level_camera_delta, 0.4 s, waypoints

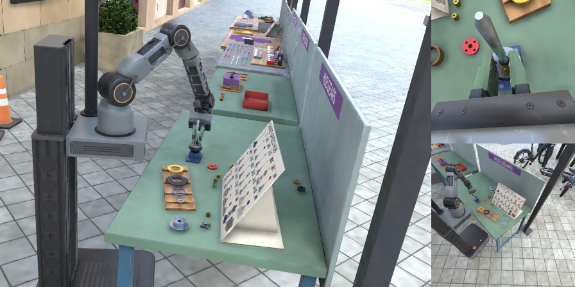R -3 670 1725, -9 58 -81, -99 -1 11, 19. Base. Camera 1617, 4 37 93, 99 -11 0

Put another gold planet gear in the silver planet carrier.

R509469532500500500509
